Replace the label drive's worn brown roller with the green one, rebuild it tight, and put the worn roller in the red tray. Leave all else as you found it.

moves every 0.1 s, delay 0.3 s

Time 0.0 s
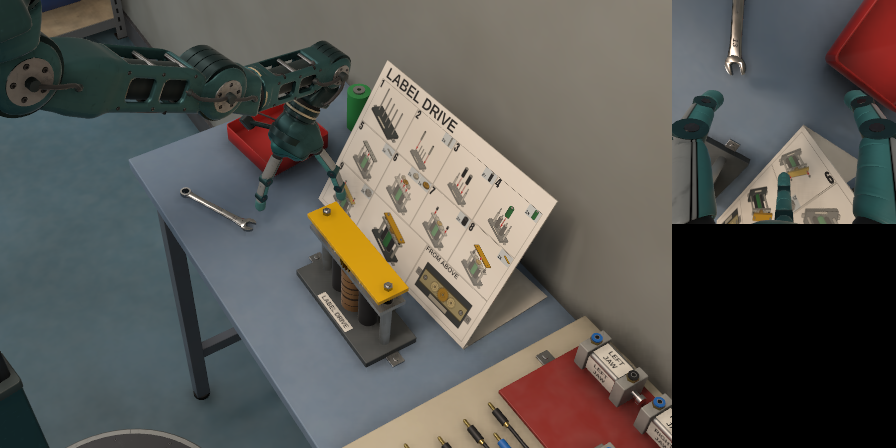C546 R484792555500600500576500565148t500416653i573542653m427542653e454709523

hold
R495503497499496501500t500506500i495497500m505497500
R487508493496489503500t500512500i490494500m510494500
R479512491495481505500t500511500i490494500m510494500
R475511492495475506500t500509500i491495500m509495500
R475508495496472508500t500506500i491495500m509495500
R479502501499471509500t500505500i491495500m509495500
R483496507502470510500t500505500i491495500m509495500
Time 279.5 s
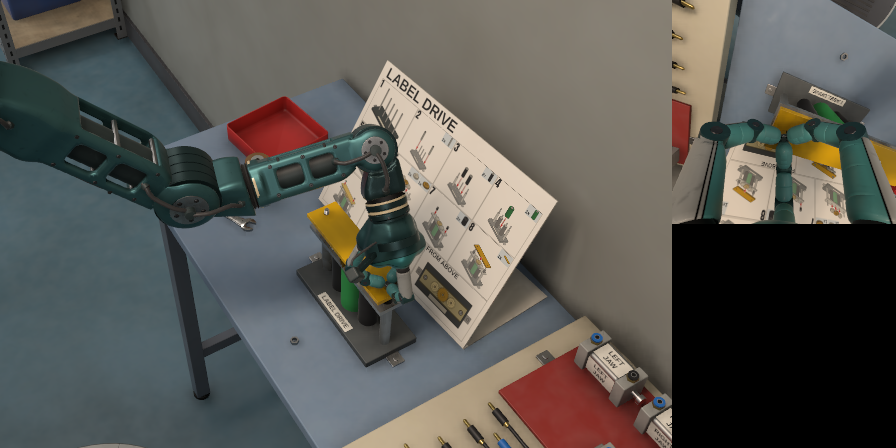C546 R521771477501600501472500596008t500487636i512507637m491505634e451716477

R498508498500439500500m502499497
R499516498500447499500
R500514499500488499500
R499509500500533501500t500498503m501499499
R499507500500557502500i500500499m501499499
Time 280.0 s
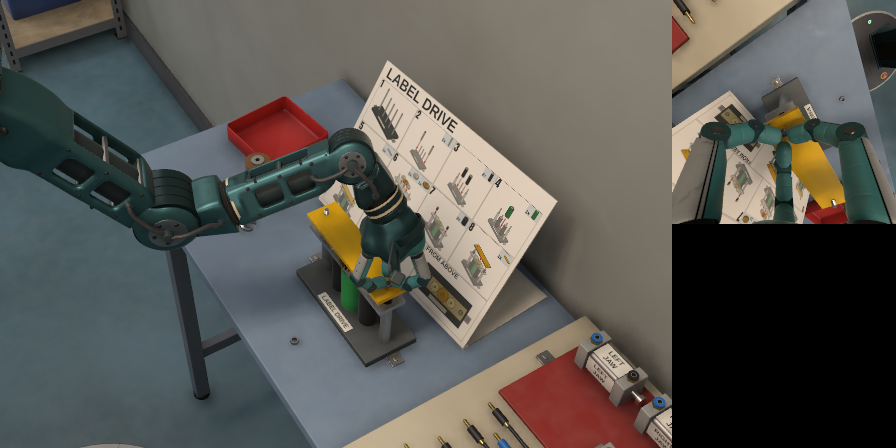C546 R521771477500600500404500529010t500488636i511507637m488507638e440726470

R499507501500563501500t500496505
R499507501500564501500t500496506
R499505500499556501500t500495507
R499498500499514501500t500494507i499499500m501499499
R499490500499468501500t500493508
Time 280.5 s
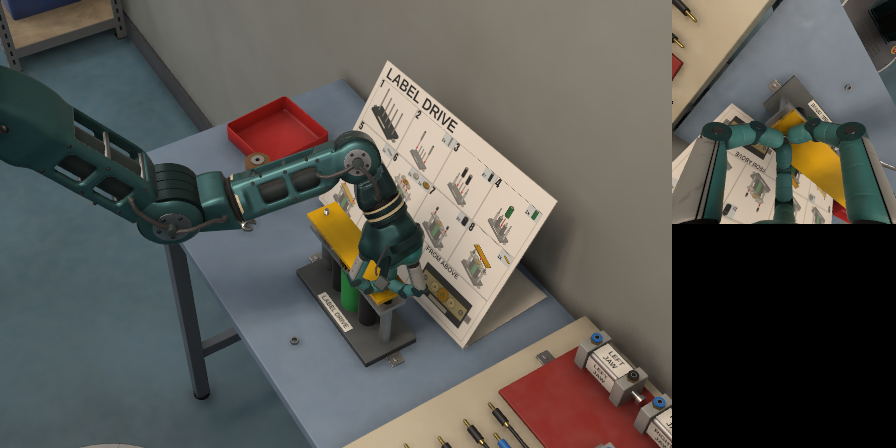C546 R521772477501600501442500581008t500490633i512507636m488507637e448718476

R498491499499444501500
R498495498499443500500t500498501
R499498498499464500500t500503497
R500499499500486499500t500503496
Rt500503497
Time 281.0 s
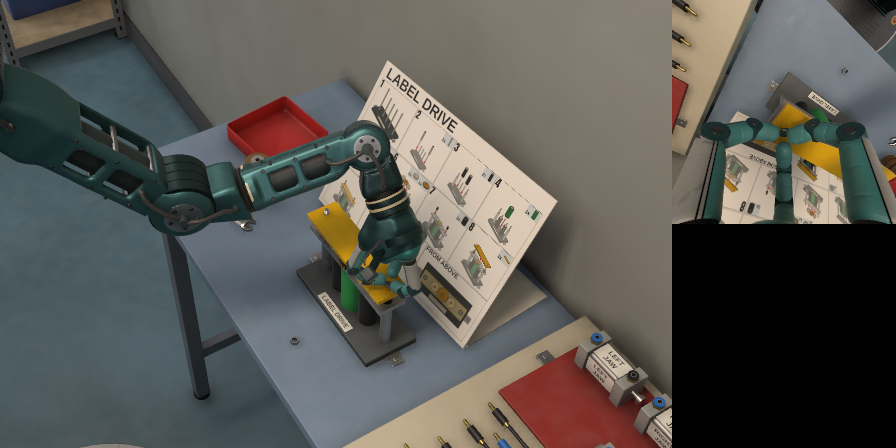C546 R521769478500600500426500567011t500484641i511506636m489506636e443723474

R500502500500500500500
R500502500500496500500
R499509500500475501500m500500501
R499516500500461501500
R500513499500491500500
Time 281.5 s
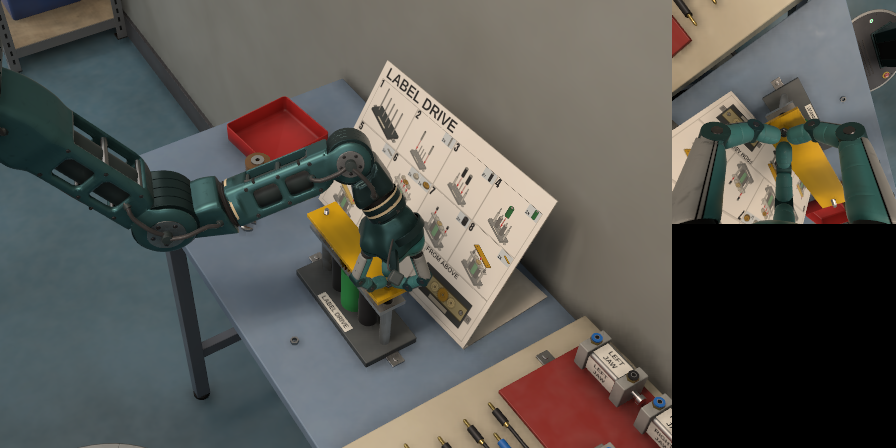C546 R521769477501600500412501548009t500487637i511506636m489506636e441724472

R499510499500533500500
R499509500500557501500t500498503i502501503
R499509500500562501500i503502503m500500499
R499509500500563501500t500497504i503502504
R499507500500555501500m501500499
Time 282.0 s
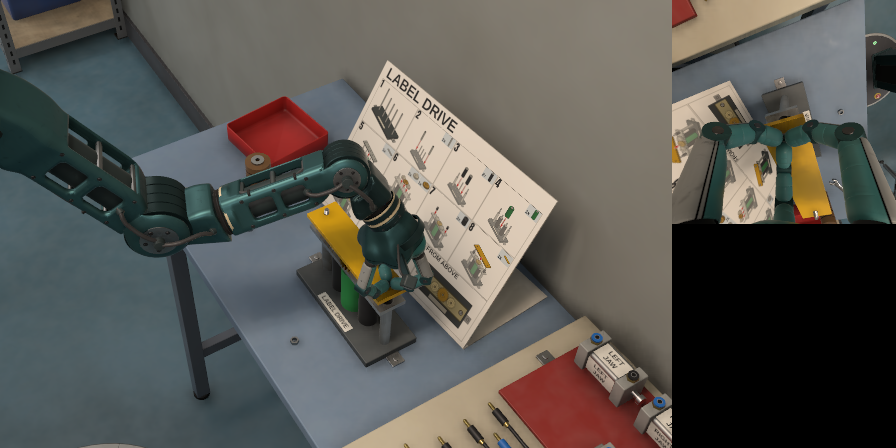C546 R521771477501600500412501548007t500489634i509505634m489507637e443723473

R499499500499514502500t500496505i504502505
R499491500499468502500
R499491500499444501500t500496504i504502504
R498496499500438499500t500499500i501500500
R498508499500438499500t500501498i499499498
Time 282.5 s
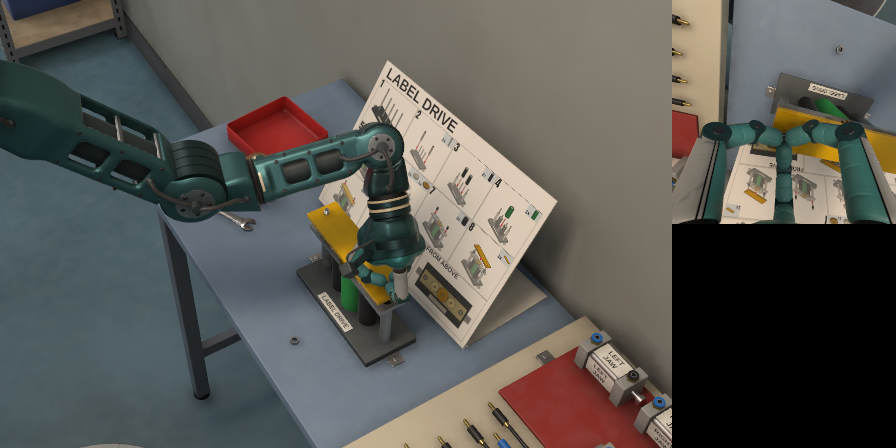C546 R521771477500600500460499592009t500488636i511506637m489506636e449718476

R500516499500447499500t500502498m500500501
R501513499500488499500
R499510500501533501500
R499509501501557502500
R499509501500563501500t500498503m498501503
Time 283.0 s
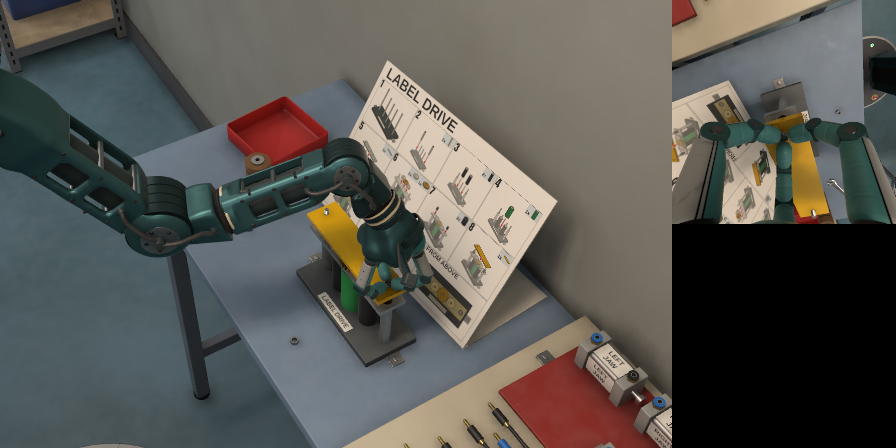C546 R521771477501600500401501517008t500488635i512507637m490506635e440726470

R499508500499564501500
R499506500499556501500t500497505m496502505
R499499500499514502500t500496505i499499500
R499491500499468502500t500496505m496503505
R499492500499444501500t500496505m496502504
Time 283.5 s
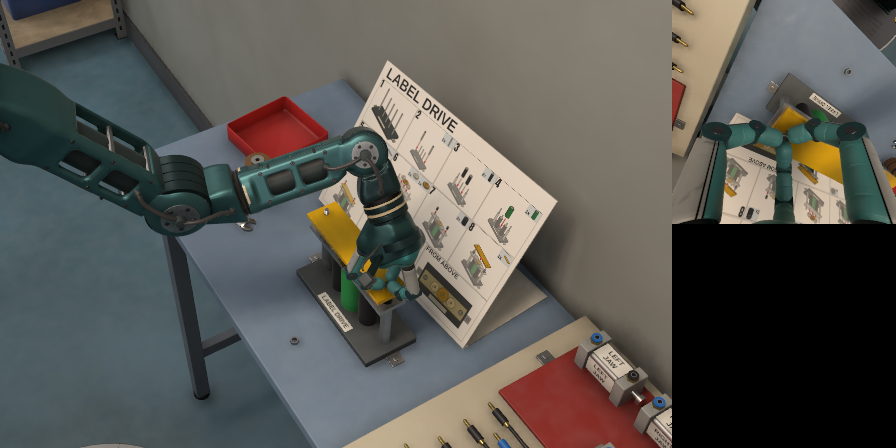C546 R521771477501600501461500592007t500489634i512507637m491505634e451715477

R499496499500439499500t500499501m499500500
R498508498500438499500t500501498m501499498
R499515498500446499500t500502497
R501513499500488500500
R500508500500533501500
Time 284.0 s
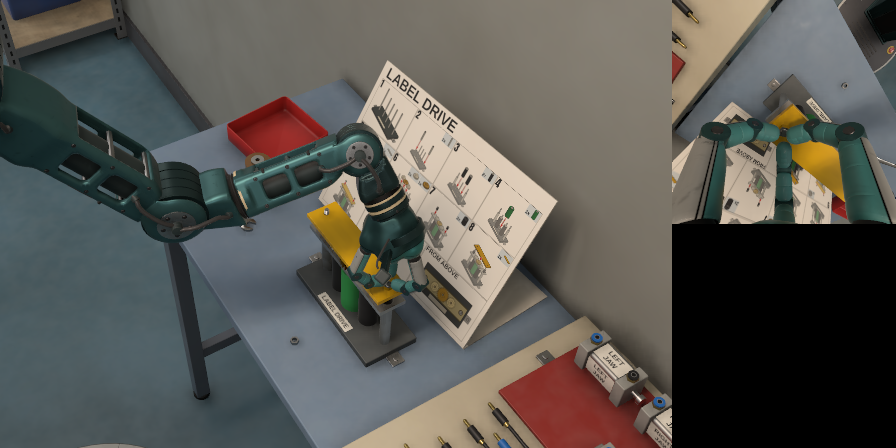C546 R521769478500600500412500548011t500485639i511506637m487507639e441725472

R499504501500557501500m502499499
R499503501500563500500t500501500
R500503500500564500500
R500502500499556500500t500502500
R500494500498514501500
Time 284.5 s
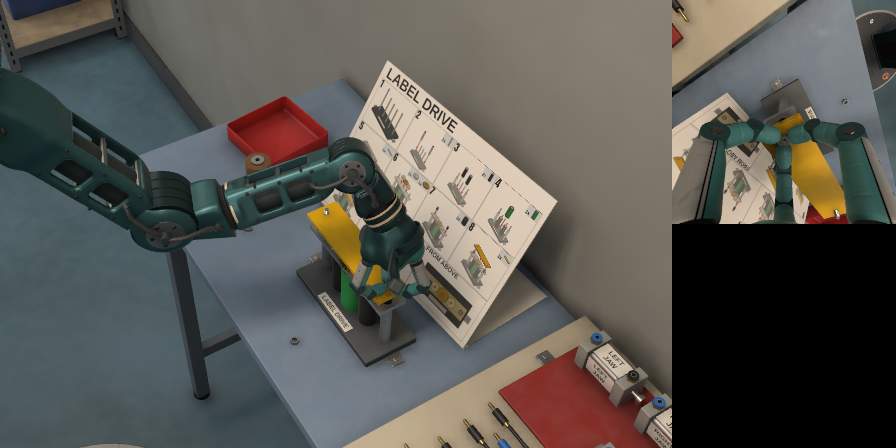C546 R521773477500600501425500566010t500486637i511506637m488507637e445721475

R500486500499468501500m502499500
R499487500500444500500t500502499i499500499m502499499
R498495499500439500500t500500499
R498508499499438500500t500499500m499500500
R500516499500446499500
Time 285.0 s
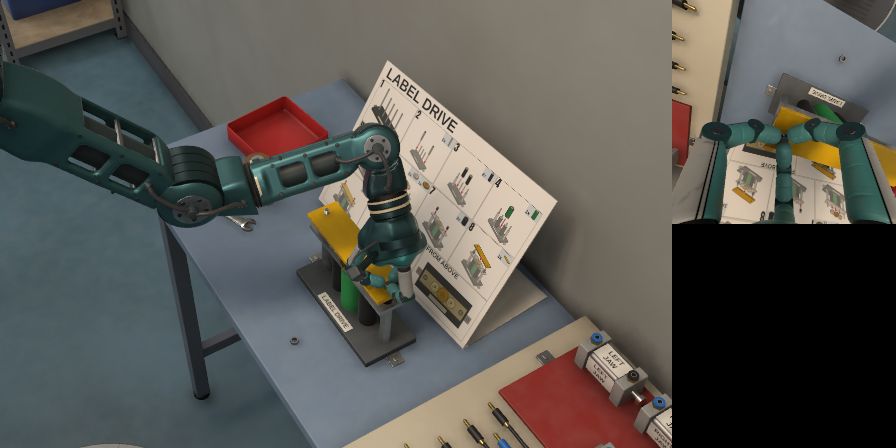C546 R521769478500600501442499581009t500488637i511507637m489506637e446721475

R501514499500488499500
R499509500501533501500
R499508500500557502500
R499508500500563502500t500497504
R499507500500564501500t500496505
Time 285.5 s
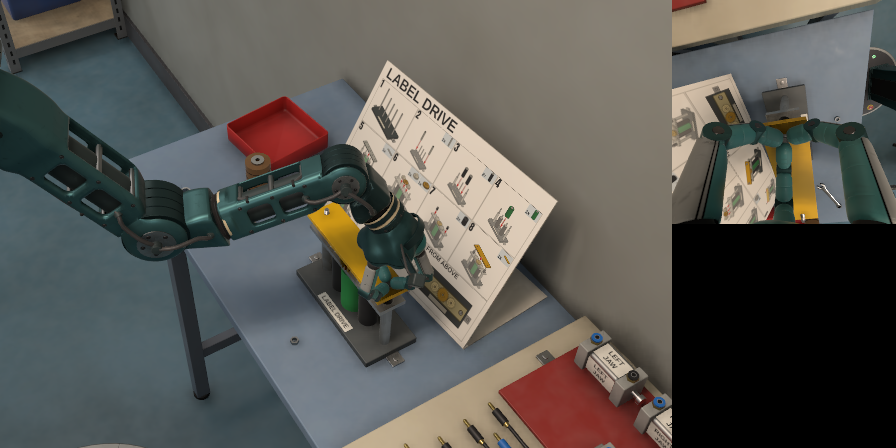C546 R521772477501600500404501529008t500490633i511506636m488507636e441725472

R499505500499556501500t500495506
R499498500499514501500t500495507m501499500
R499490500499469501500t500494507
R499491499499444501500t500495506
R498497499499439500500t500499501
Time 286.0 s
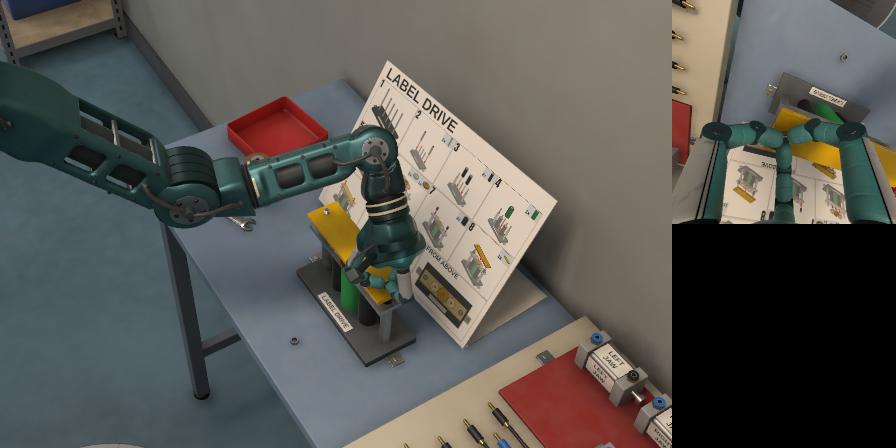C546 R521771477501600501471500596008t500489634i512507636m488507636e451716477

R498508499500438500500t500502497
R499515499500447500500t500503496
R501513499500488500500
R500507499500533500500
R499504500500557500500
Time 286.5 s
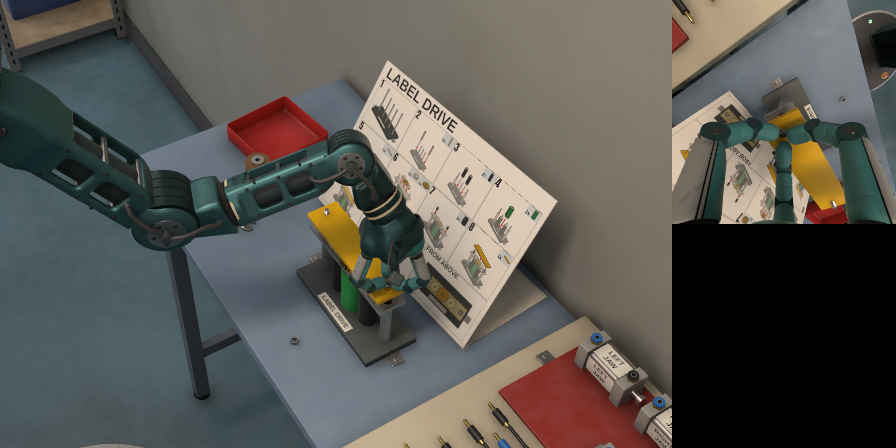C546 R521771477500600500404500528010t500486638i511506636m489506636e440726470

R499503500500563500500t500501500m501500500
R500503500500564501500
R500501499499556501500t500502500
R499494499498514501500
R499487500499469501500
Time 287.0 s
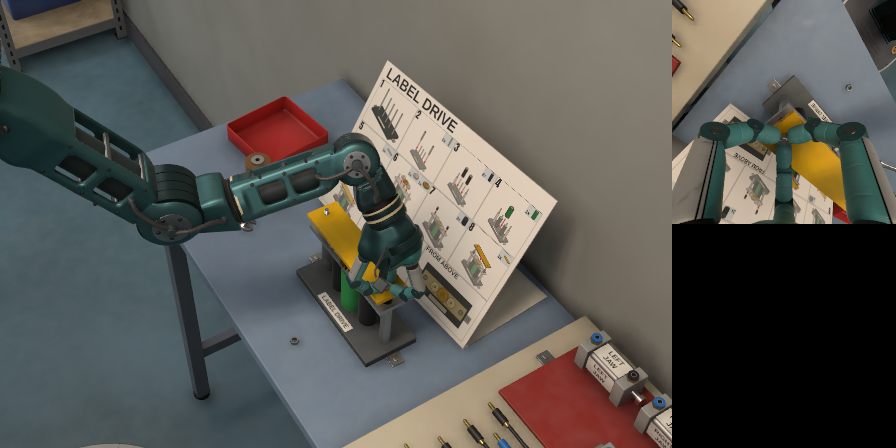C546 R521773477501600501441500581010t500486636i512507636m488507636e448719476

R499488500500444501500
R498493499499443500500
R499498498499463499500t500499500
R500500499500486499500
hold
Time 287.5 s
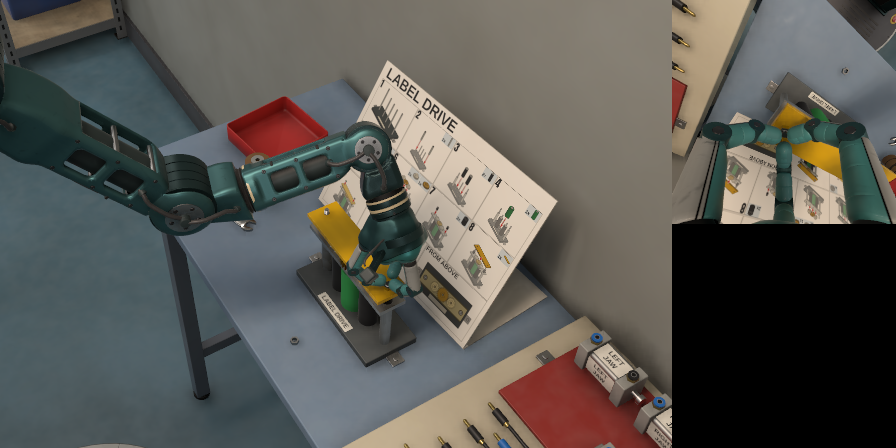C546 R521769478499600500426499567009t500488637i511507636m489506637e443723474

R501501500500500500500
hold
R499501500500496500500
R499509500500475501500
R499516500500461501500
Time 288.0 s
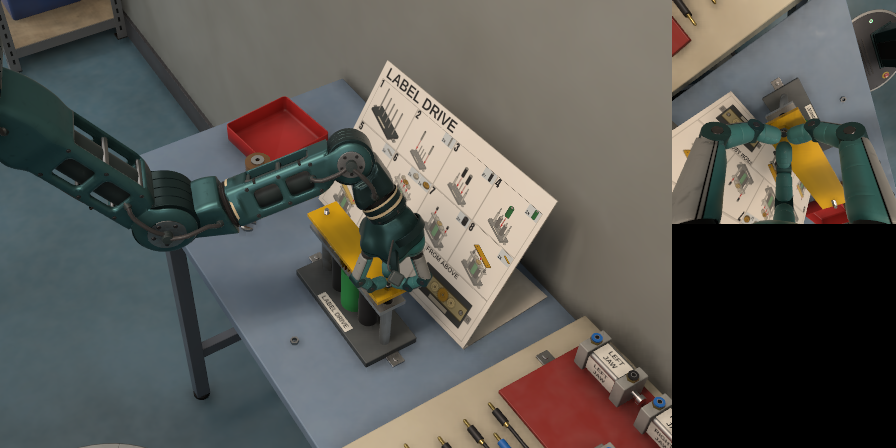C546 R521769477500600500413500549009t500487637i511506636m489506637e442724473

R500513499500491500500
R498509500501533500500
R498508500500557501500t500498503
R499507500500563501500t500497504
R499507500500563501500t500497505
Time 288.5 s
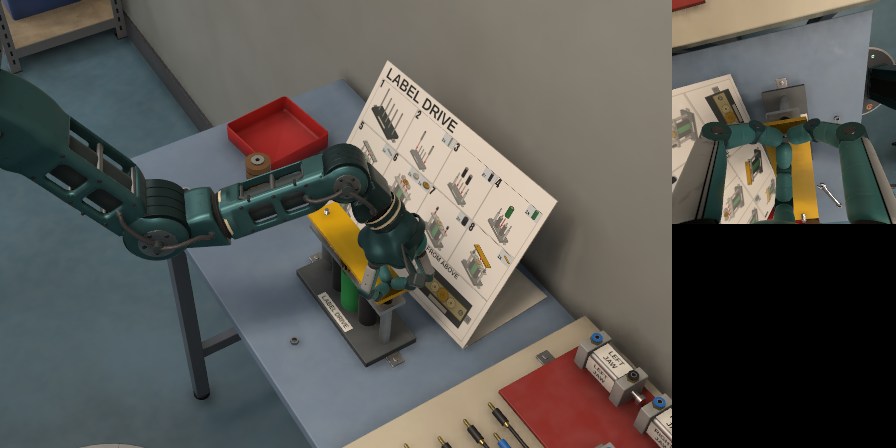C546 R521772477501600500404501529008t500489634i511506636m489507636e441725472

R499505500499555501500t500496506
R499498500499513501500
R500491500499468501500t500495507
R499491500500444501500t500495505
R499496499500439500500t500498501
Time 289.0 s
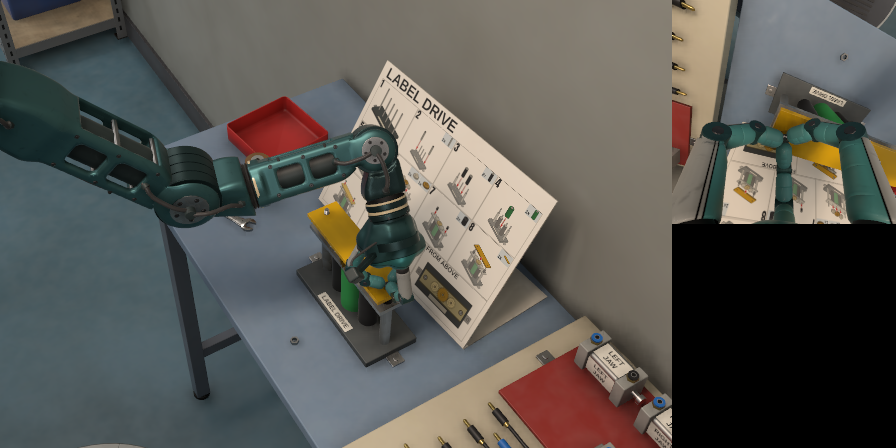C546 R521771477501600500472500596008t500489634i511507636m489507637e451716477

R498507499500438500500t500502497
R500515499500446499500
R501513499500488499500
R500507500500533500500t500501499
R499503500500557500500
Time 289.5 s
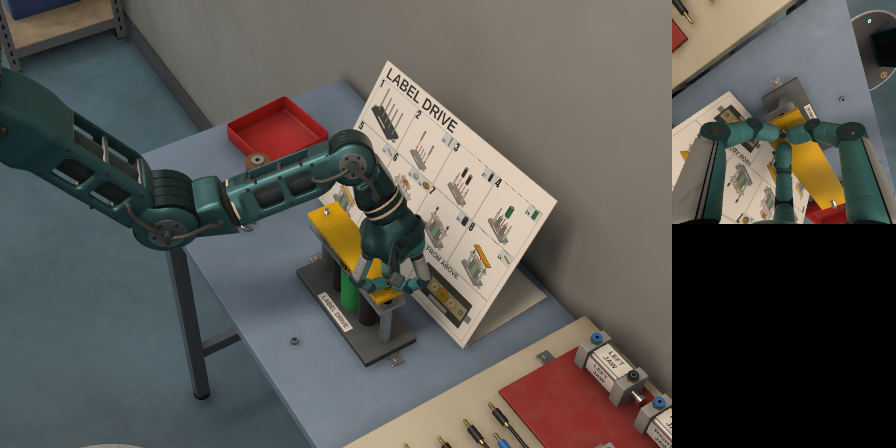C546 R520771477499600500404499529010t500486638i511506636m489506637e440726470

R499503500500563500500
R500503500500564500500
R500501499499556501500t500501500
R500494500499514501500
R500487500499468500500
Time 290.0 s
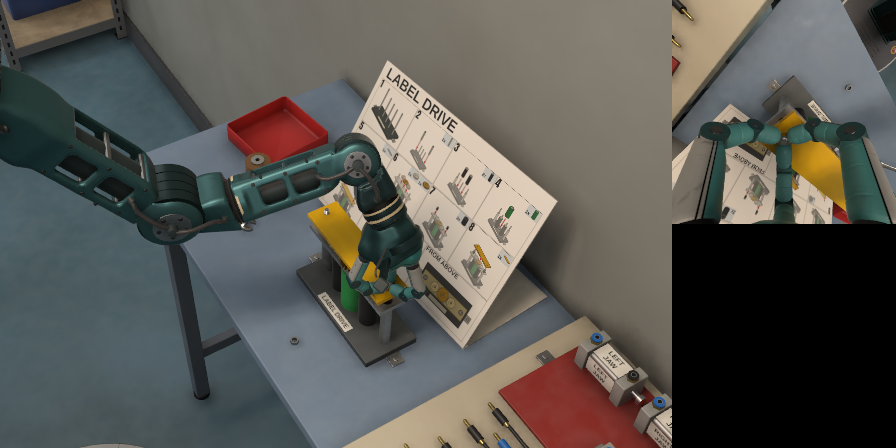C546 R521773477500600501442499581010t500487636i511507636m488507637e448718476

R499488500499444500500t500501500
R498495499499439500500
R498508499500438500500
R500516499500446499500
R501513499500488499500
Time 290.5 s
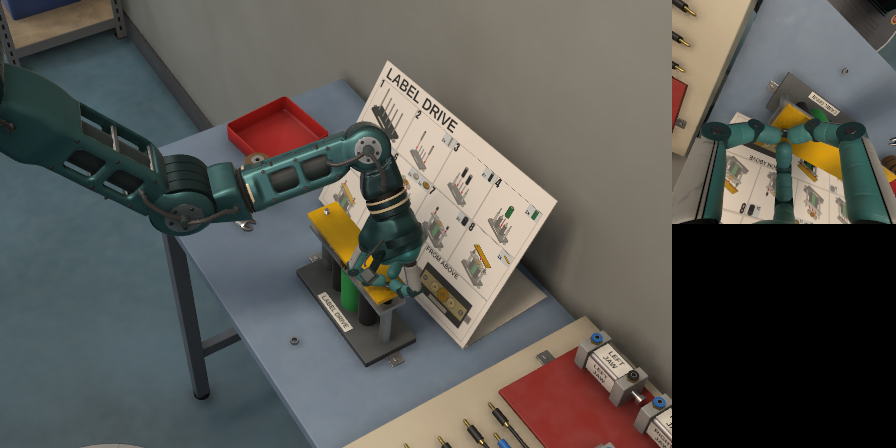C546 R521769478500600500426500567009t500488636i511507636m489506637e443723474

R499508500501533501500t500498502
R499507500501557502500t500496503
R499507500500563501500t500496504
R499507500499564501500t500495505
R499505500499556501500t500495506
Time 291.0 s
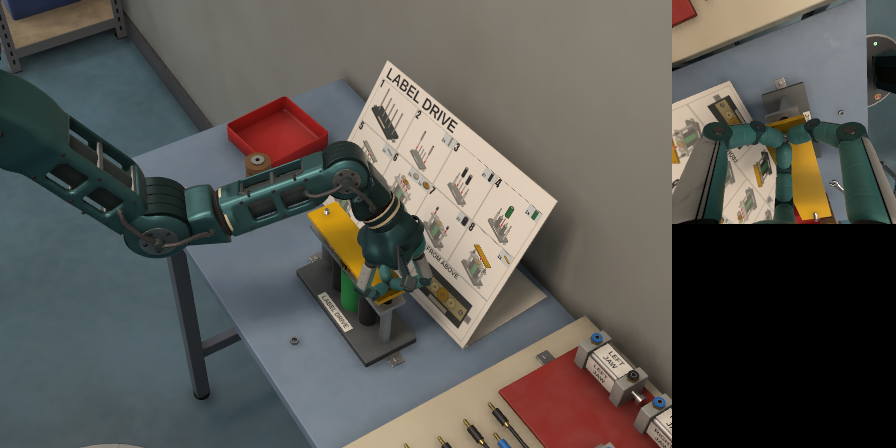C546 R521772477501600501412500548007t500490633i511506636m489507636e443723473

R499497500499514501500t500494507
R499490500499469501500
R499491499499444501500t500495505
R498496498499439500500t500500499
R498507498500438500500t500503497
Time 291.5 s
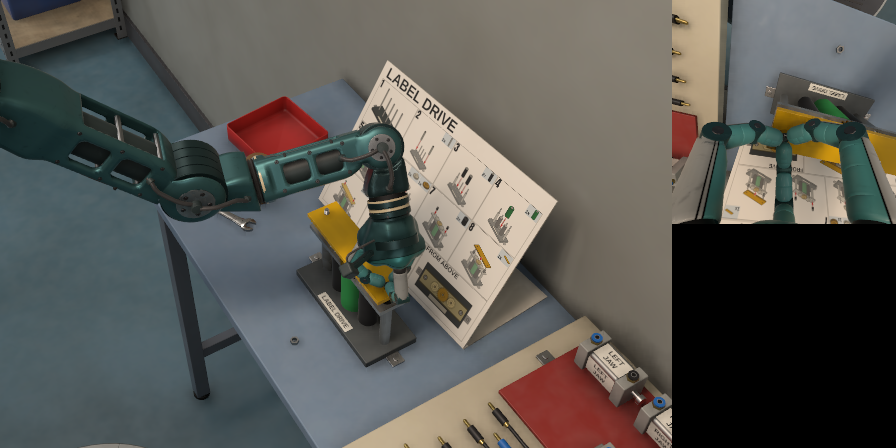C546 R521771478501600501460500592009t500487637i511506636m489506637e448718476

R500515499500446500500
R501513499500488500500
R500507500500533500500
R499503500500557500500
R499503500500563500500t500501500
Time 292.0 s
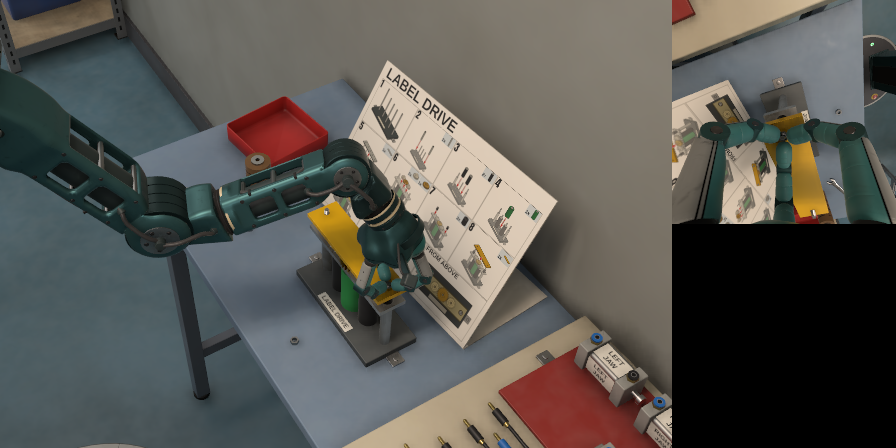C546 R521772477500600500401500517010t500486637i511506636m489507637e440726470

R500503500500564501500
R500501499499555501500
R499494499499514501500
R499487500499469501500t500501500
R499489500499444500500
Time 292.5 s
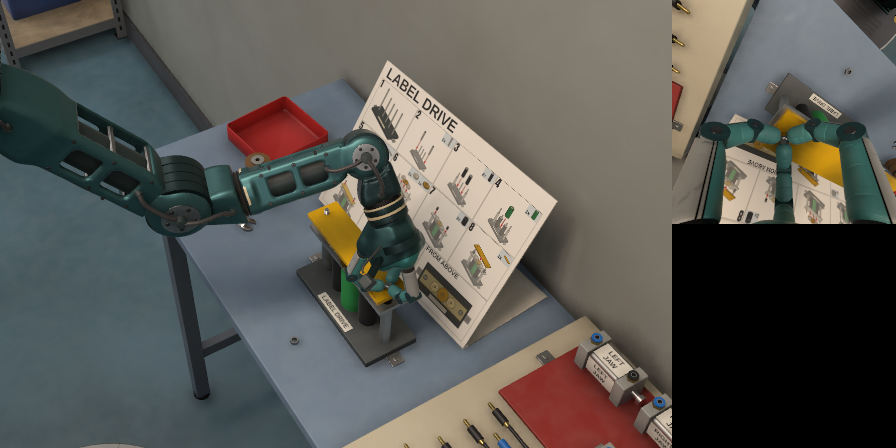C546 R521773477501600501460499592010t500487636i512507636m488507637e451715477

R498496499499439500500
R498507498500438500500
R500515499500446499500
R501513499500488499500
R500508500501533501500t500498502
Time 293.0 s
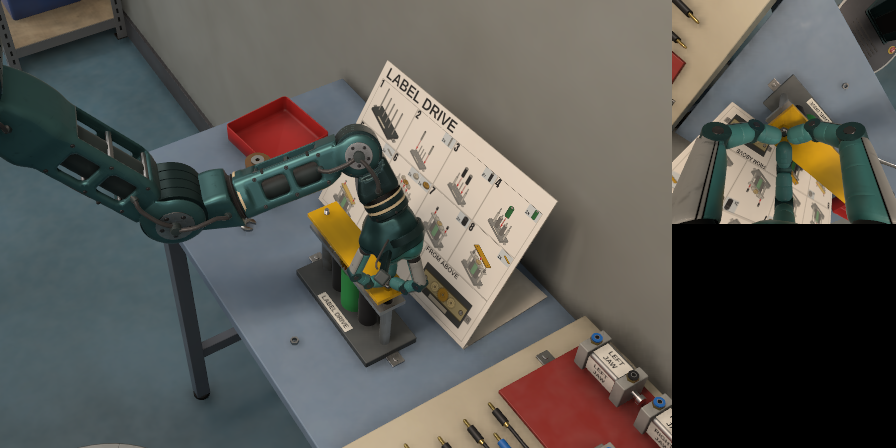C546 R521769477499600500413500549009t500488636i511506636m489506637e441725472

R499507500501557502500
R499507500500563501500t500496504
R499506500499564501500t500496505
R499505500499556501500t500495505
R499497500499514501500t500495506
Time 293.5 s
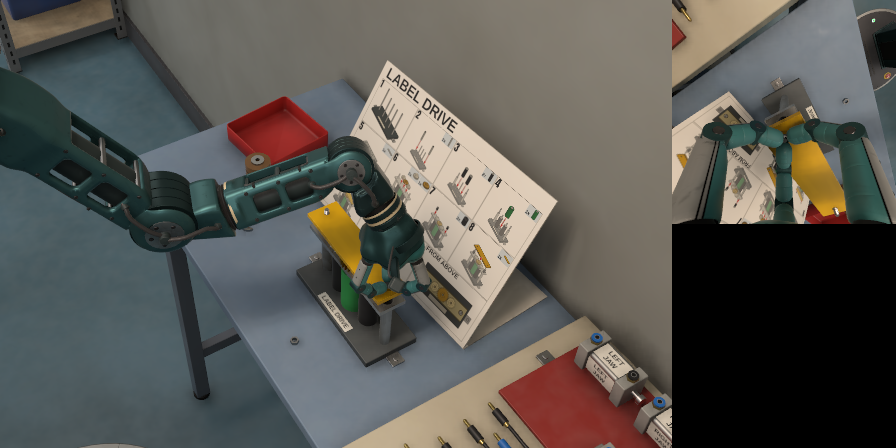C546 R521772477501600501425500566008t500490633i511507636m489507636e445721475

R499491500499469501500t500494507
R499491499499444501500
R499495498499443500500t500500499
R499498498499463500500t500503497
R499500499500486500500
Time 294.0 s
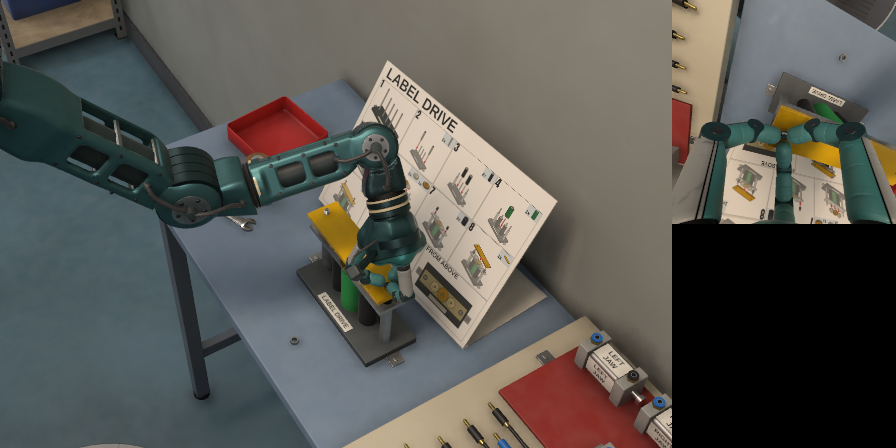C546 R521770478500600500442500582011t500485639i511506636m489506637e446721475

hold
R501501500500500500500
hold
hold
R498508500500476500500
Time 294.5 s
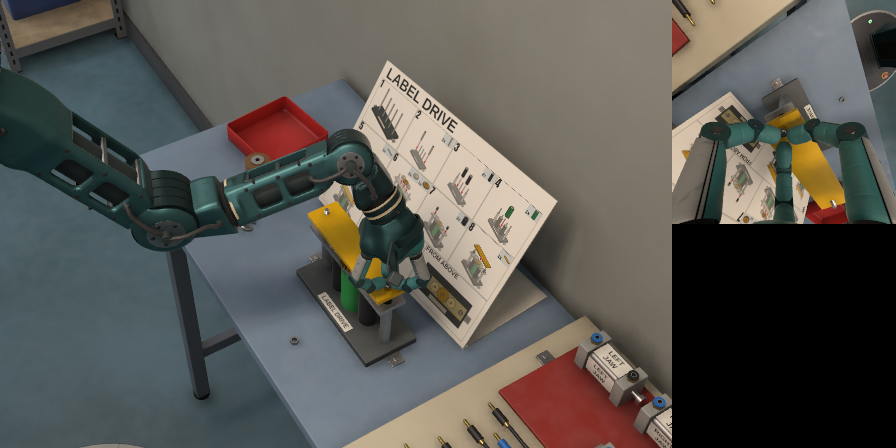C546 R521769477500600500413500549009t500487637i511506636m489506637e442724473

R499516500500459500500
R500513499500489500500
R499508500501533501500
R499507500500557501500t500497503
R499507500500562501500
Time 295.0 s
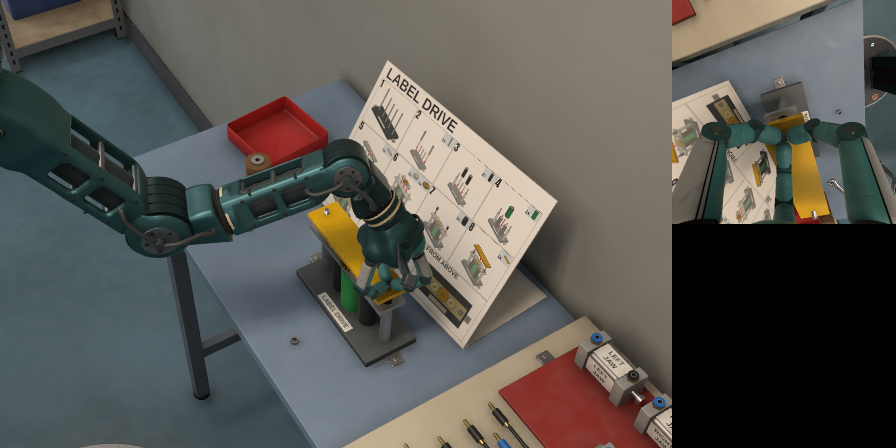C546 R521772477501600500402501518008t500489634i511506636m489507637e440726470

R499506500500563501500t500496505
R499504500499555501500
R499497500499514501500t500495506
R499491500499468501500t500495506
R499492499500444501500t500495505
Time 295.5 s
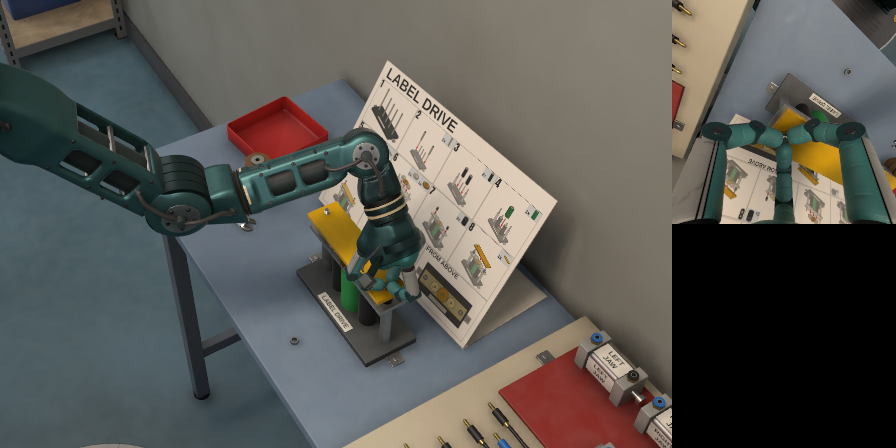C546 R521772477501600501461499592008t500489633i511506636m489507637e451715477

R499496499500438500500t500499500
R499507499500438499500t500502498
R500514499500446499500t500503497
R500512499500488499500
R500507500500533500500
